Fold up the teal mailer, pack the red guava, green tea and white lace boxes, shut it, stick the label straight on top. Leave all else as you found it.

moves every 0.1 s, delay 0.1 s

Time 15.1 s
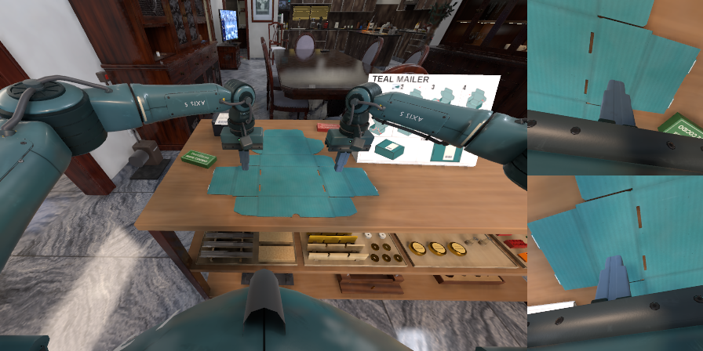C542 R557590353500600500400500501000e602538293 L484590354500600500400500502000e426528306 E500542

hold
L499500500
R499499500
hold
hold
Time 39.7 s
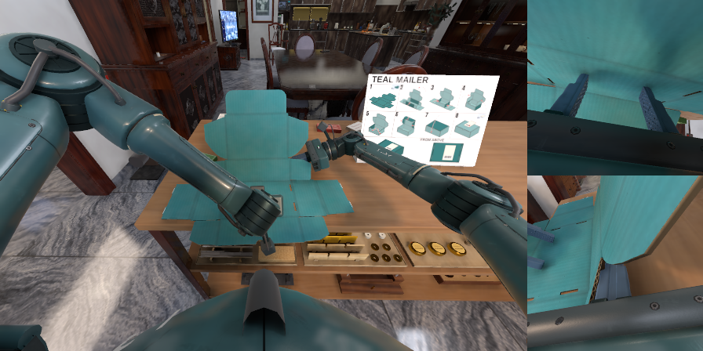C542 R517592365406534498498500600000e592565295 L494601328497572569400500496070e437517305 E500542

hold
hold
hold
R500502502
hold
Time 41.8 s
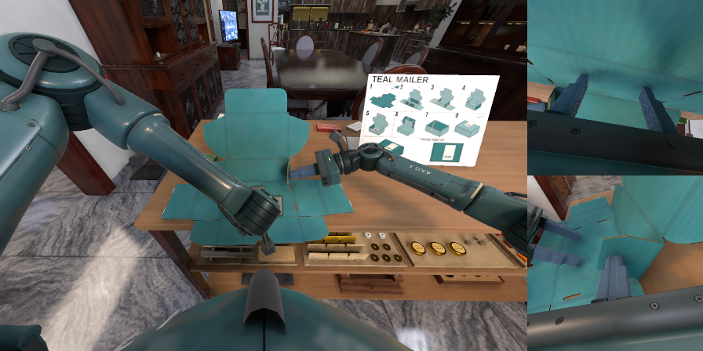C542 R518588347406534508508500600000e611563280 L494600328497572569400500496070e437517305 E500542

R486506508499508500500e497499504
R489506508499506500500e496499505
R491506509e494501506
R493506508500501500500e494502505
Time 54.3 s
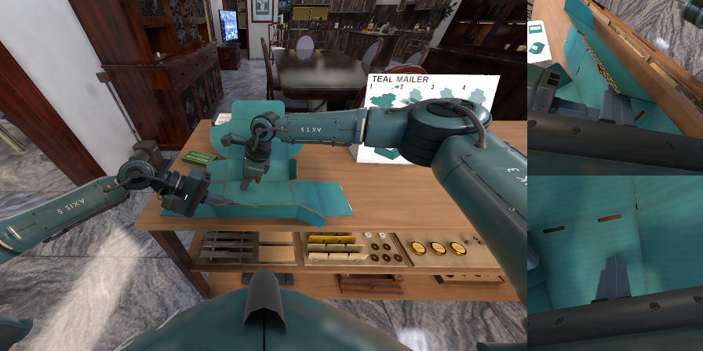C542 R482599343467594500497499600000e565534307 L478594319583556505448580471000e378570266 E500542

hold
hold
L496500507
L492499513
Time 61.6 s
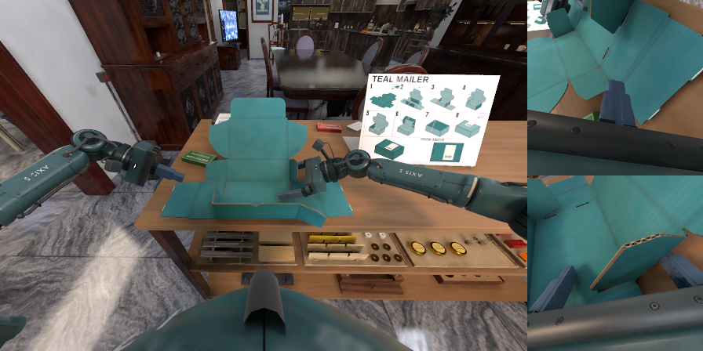C542 R513597348414548520522497598110e611557283 L440590342583556505448580471000e376565266 E500542

R499514489502499496500 L511503531
R499514488 L510503531
R499514491 L510503532
R499514494 L509502529
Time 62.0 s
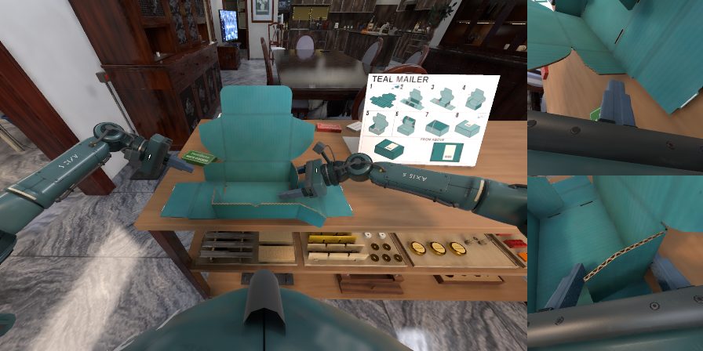C542 R513597345415548521522497597078e612556282 L444591354583556505448580471000e384567277 E500542

L506502519
hold
hold
hold
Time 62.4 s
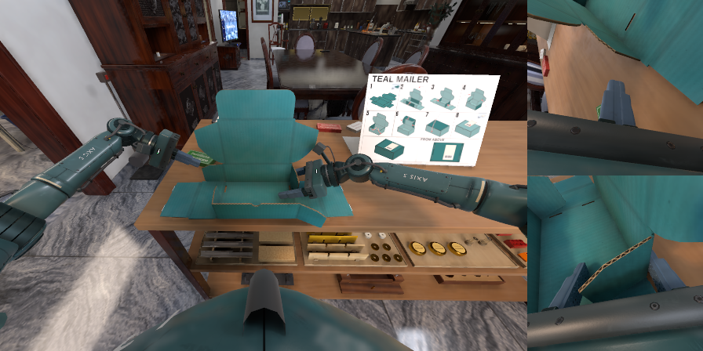C542 R513597344415547521522497597075e612556281 L446591361583556505448580471000e390566284 E500542

hold
L513501497
L525501494
L526501492
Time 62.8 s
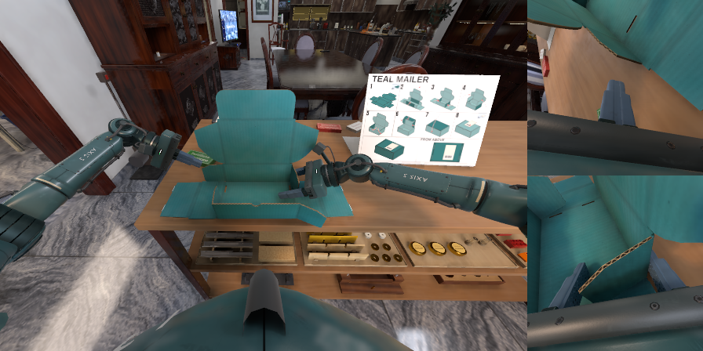C542 R513597344415547521522497597075e612556281 L449591360583556505448580471000e390567284 E500542

L517501489
L507504479
L501506470
L502507469e480500475
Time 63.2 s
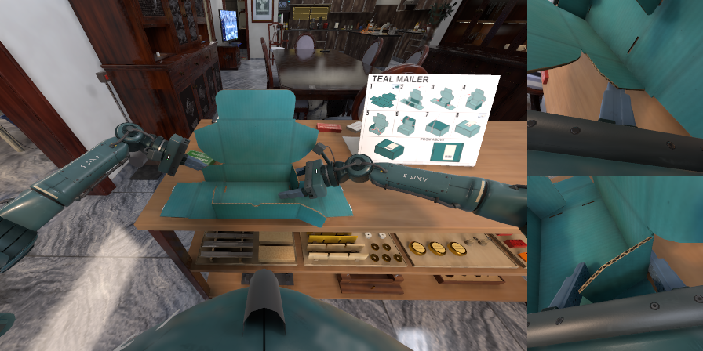C542 R512597344414547521522497597075e612556281 L455592352582556506448580471000e388569280 E500542

L508507474e485499480
L514507480500497500500
L518507485500494500500
L521504489499493500500
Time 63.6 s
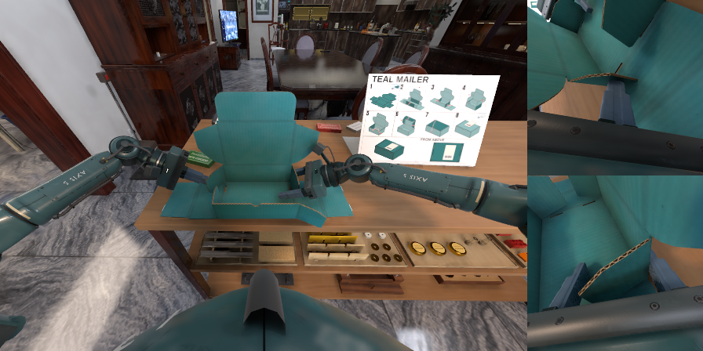C542 R512597344414547521522497598075e612556281 L459595342582556509449580469000e381569272 E500542

L522502493499493500500
L523501497500493499500
L522501501500493499500
L521500505500493500500
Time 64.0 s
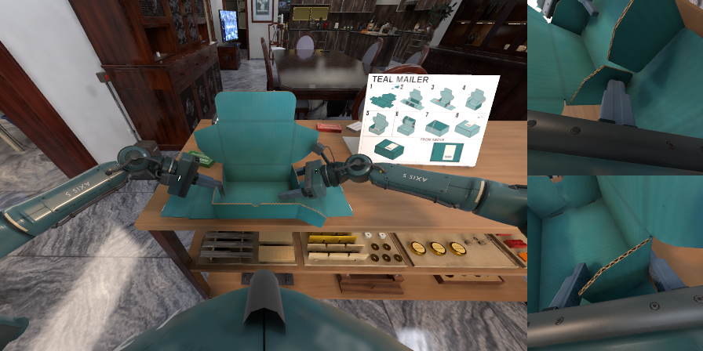C542 R512597344414547521522497598075e612556282 L468596339581556517453580464000e380569269 E500542

L518500508500494500500
L514500509500495500500
L512500510500495500500
L510500510
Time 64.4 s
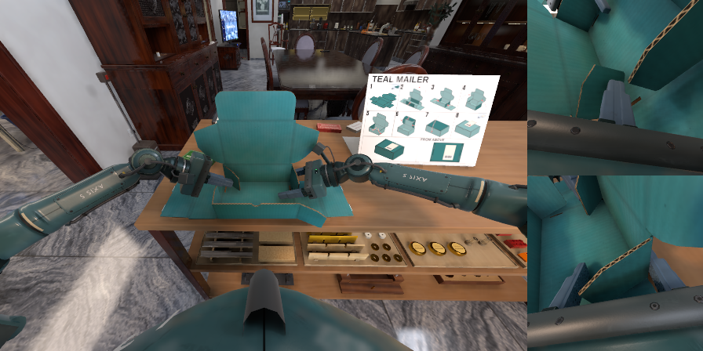C542 R512597344414547521522497598075e612556282 L475596342579556524456580460000e382570272 E500542

L508500509
L504501506
L502501503
hold
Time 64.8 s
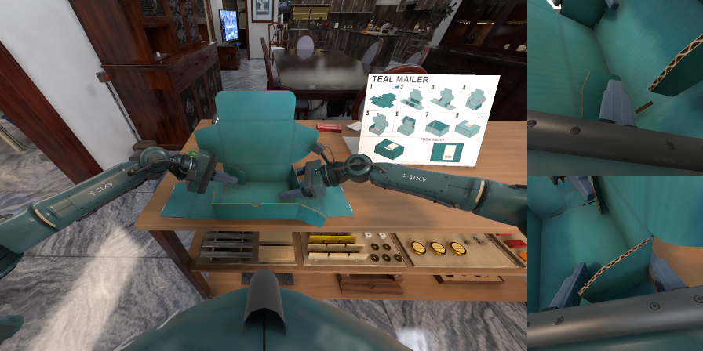C542 R512597344414547521522497598075e612556282 L478595345579556525456580459000e384571275 E500542

hold
L500501501
L497500499499501500500
L480496491499506500500
L460491483500511502500
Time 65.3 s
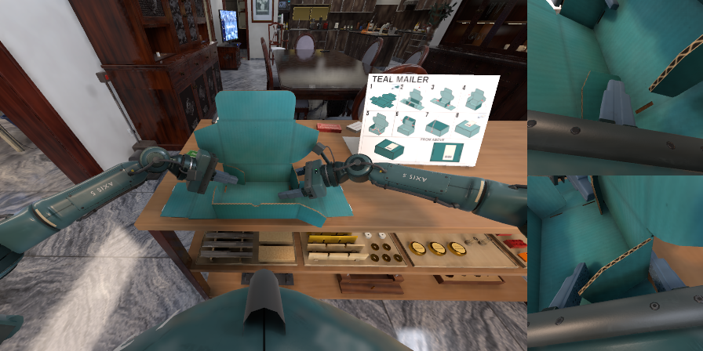C542 R512597344414547521522497598075e612556282 L477595344579556525456580459000e384571275 E500542

L450488483500513509500
L454489489500512515500
L470492496500508512500
hold
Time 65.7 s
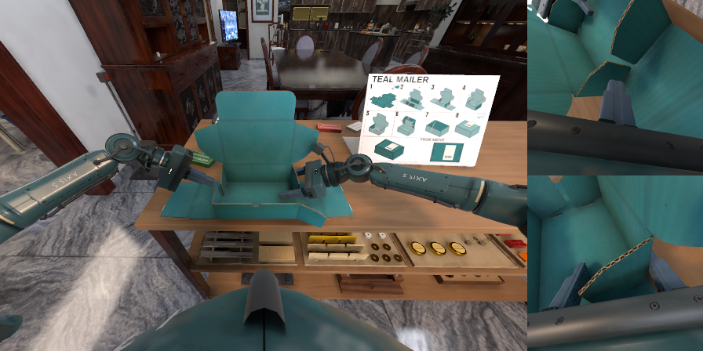C542 R512597344414547521522497598075e612556282 L460591338575565513442574467000e378565270 E500542

hold
hold
hold
L497501500500501502540
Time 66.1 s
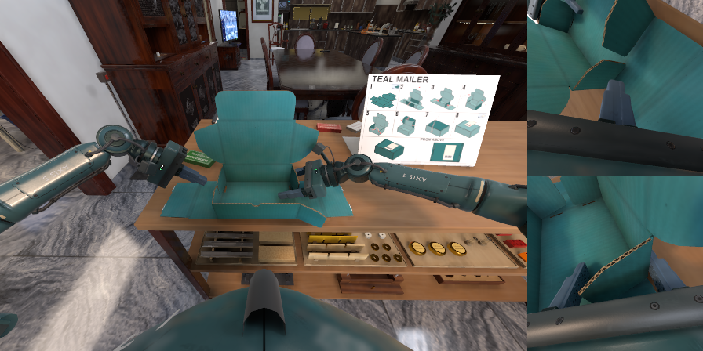C542 R512597344414547521522497598075e612556282 L457590338573568510437572469000e377563270 E500542

L484500498500505511540
L470498497501508520540
L462496496501510525540
L461496495501511526540
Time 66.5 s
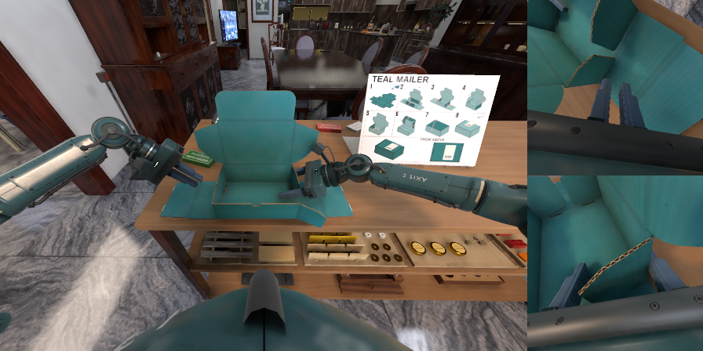C542 R512597344414547521522497598075e612556282 L451589337563578507426562474018e377560271 E500542

L461495496501511527533
L461496496500511527500
L459497496500511527500
L458501497501510525500
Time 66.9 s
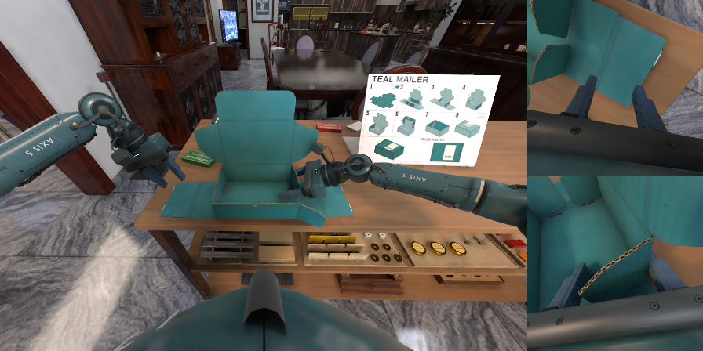C542 R512597344414547521522497598075e612556282 L434587335530595501405530488054e378554274 E500542

L457516498501508520500
L461529499500505513500
L476524499500502507500
L491510500
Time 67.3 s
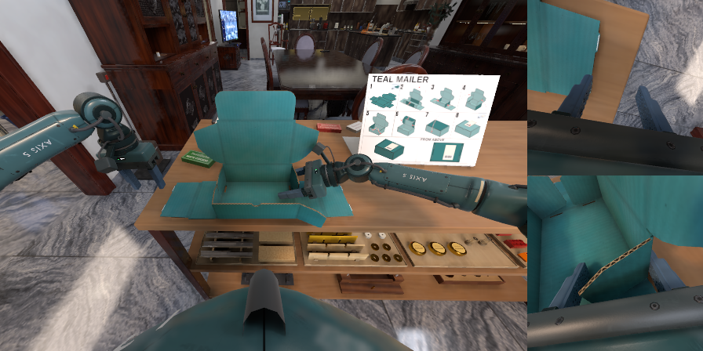C542 R512597344414547521522497598075e612556282 L417593334502600500400502500060e376552272 E500542

hold
hold
L504513500
L507524500
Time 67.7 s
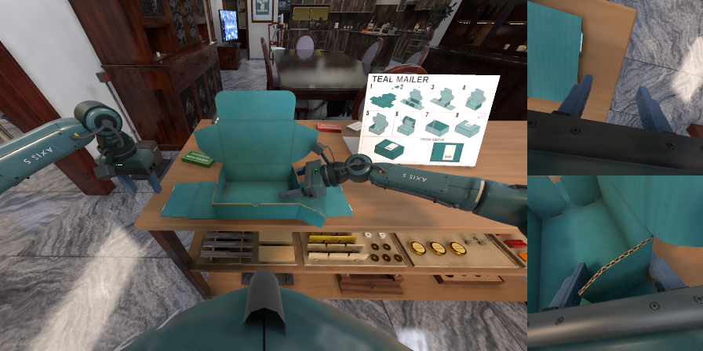C542 R512597344414547521522497598075e612556282 L414595334500600500400500500060e375552271 E500542

L506523500e501505500
L503515501e500501500
hold
hold
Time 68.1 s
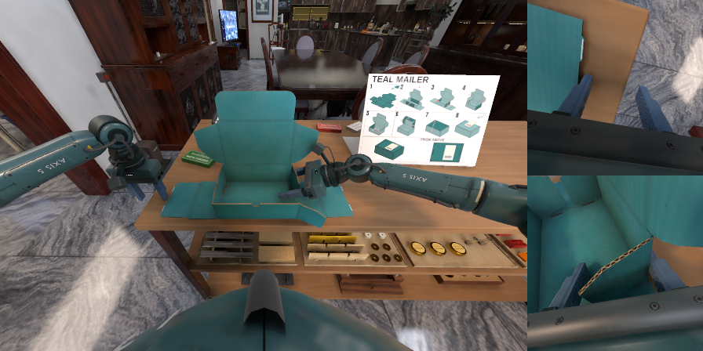C542 R512597344414547521522497598075e612556282 L416603333500600501400500500059e376554271 E500542

L499504500
hold
L500503500
L501502500
L503500500
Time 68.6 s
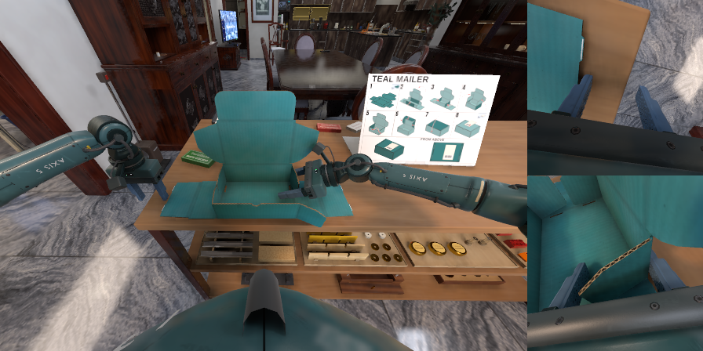C542 R512597344414547521522497598075e612556282 L416603333500600501400500500059e375554271 E500542

L507500501
L509499501
L506496501
L504493500
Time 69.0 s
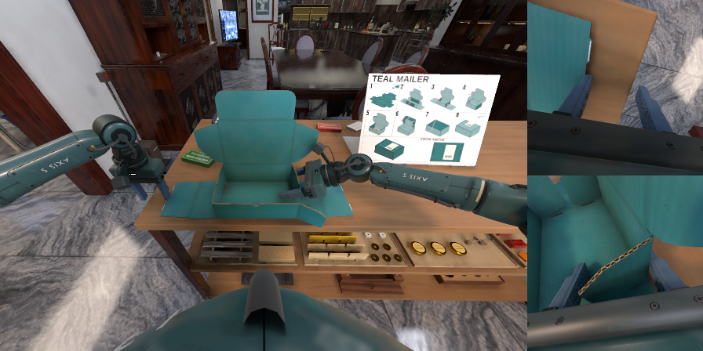C542 R512597344414548521522497598075e612556281 L418602333499600500400499500059e376554272 E500542

L504490500
L505488500
L507486501
L508485501
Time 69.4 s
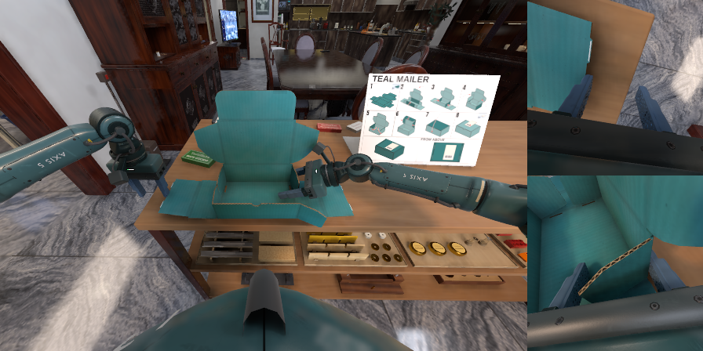C542 R512597344415548521522497598075e612556281 L419598333499600500400499500059e377553273 E500542

L510484501
L512484501
L514485501
L515486500
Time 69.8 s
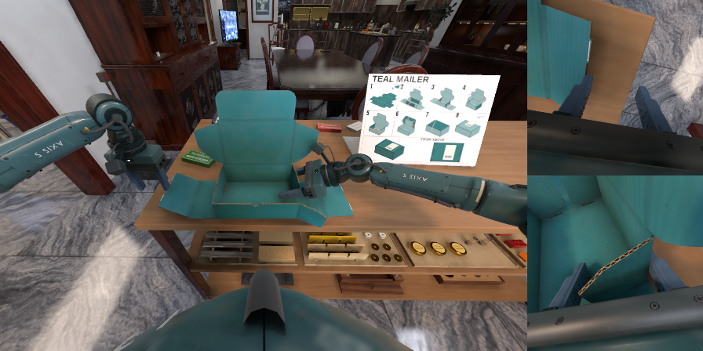C542 R512597344415548521522497598075e612556282 L422591333499600500400499500059e378551275 E500542

L516488500
L514490500
L500490500
L484492500
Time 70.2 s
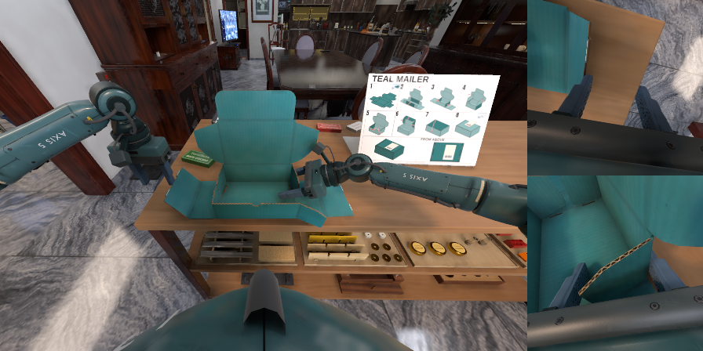C542 R512597344414547521522497598075e612556282 L427586333499600501400499500059e380550278 E500542

L474508501
L472527502
L482538501
L494538501
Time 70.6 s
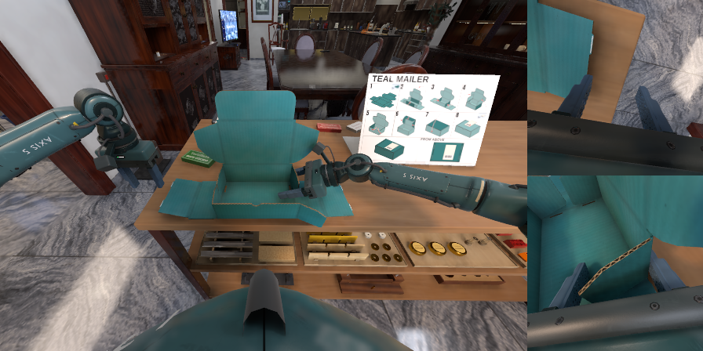C542 R512597344414547521522497598075e612556282 L417591333500600500400500500060e376550273 E500542

L505526501
L511512501500500499500
L515497500500500494500
L517486501500500489500
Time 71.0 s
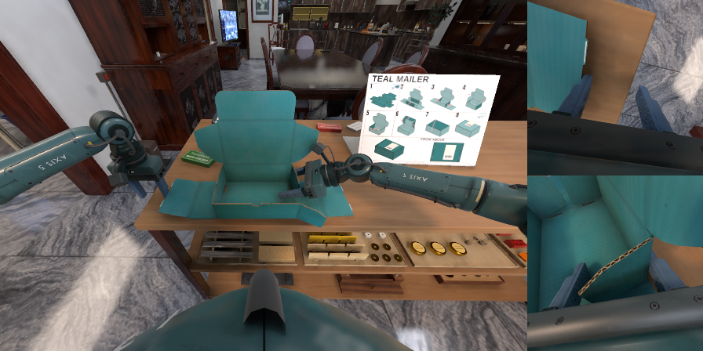C542 R512597344414547521522497598075e612556281 L419600333501600500400501500059e376554272 E500542

L524482504504500486500
L531481509509500485500
L533478512512498485500
L532475514514497488500
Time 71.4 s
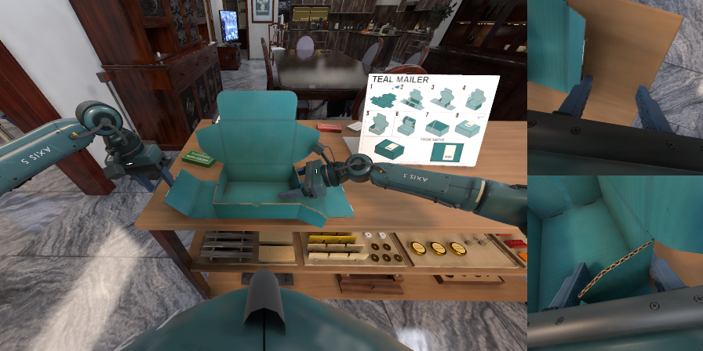C542 R512597344415548521522496598075e612556282 L428592335520598508402520501059e375553271 E500542

L529471514516496494500
L530471515516495500500
L536474516516495502500
L542480514514496501500
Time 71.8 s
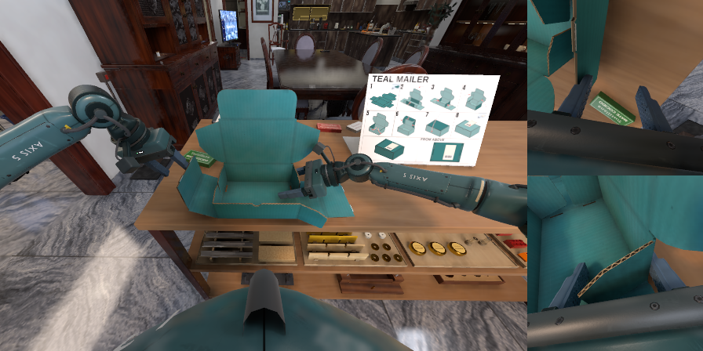C542 R512597344415548521522497598075e612556282 L441580341525592531404527500059e376552272 E500542

L545488509508498497500
L543496504503499494500e518502521
L538503502501499494500e516503517
L533508501500500495500
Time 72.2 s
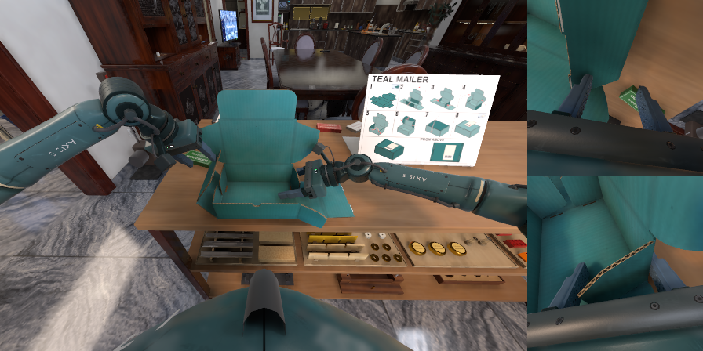C542 R512598344415548521522497598075e612557282 L459576343528587541405531500060e383553282 E500542

L527511501
L523511501
L519511501
L516511501500500503500
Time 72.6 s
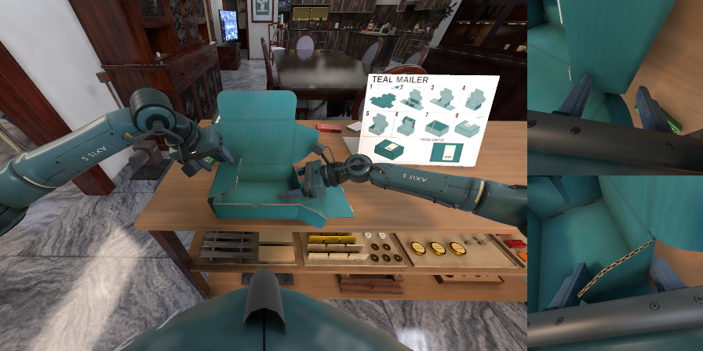C542 R512598344414548521522496598075e612556282 L470579343531586541406534500060e389555287 E500542

L510514501500500508500
L505517501499500514500
L502520501499500516500
L501521501500500515500
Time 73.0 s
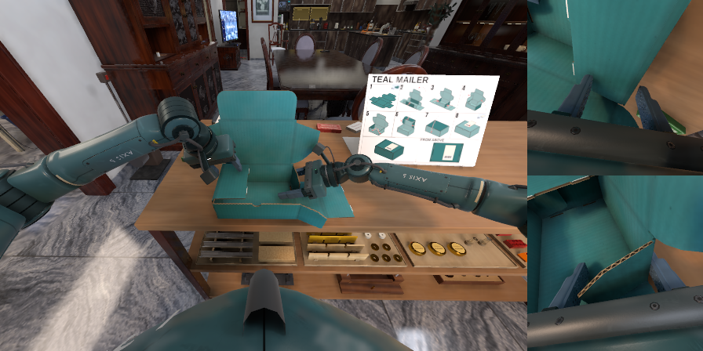C542 R512598344414548521522496598075e612556282 L473585343519589541402521500060e395556292 E500542

L499521501500500512500
L497518501500500508500
L497512500499500504500
L499506500
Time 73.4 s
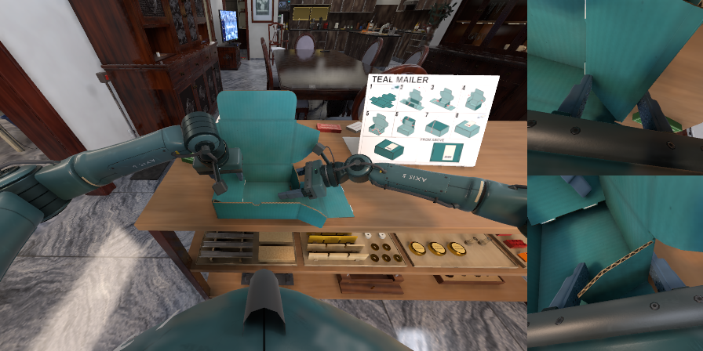C542 R512598344414547521522496598075e612556282 L473592343506591541400506500060e400556296 E500542

hold
hold
L495503501500500502460
L490505501500500503460
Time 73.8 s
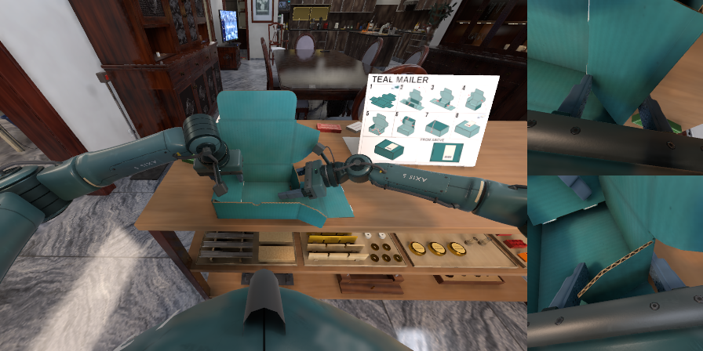C542 R512598344414547521522496598075e612556282 L473593343505591541400506500060e401556296 E500542

L488504502500500503460
L488502502500500502461
L490499501500500502500
L491498501500500503500
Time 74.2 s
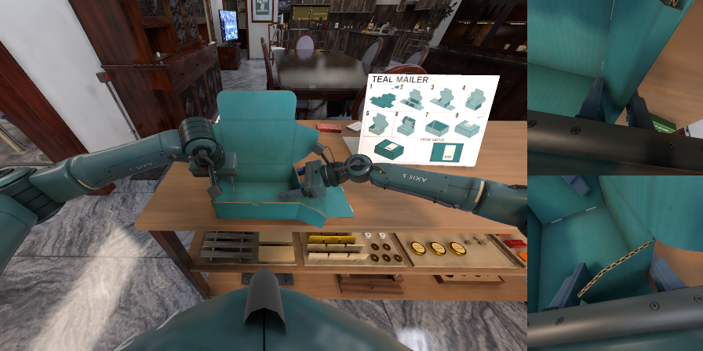C542 R512598344414548521522496598075e612556282 L469594343503591541400503501026e399556295 E500542

L491499502
hold
L497501502
hold
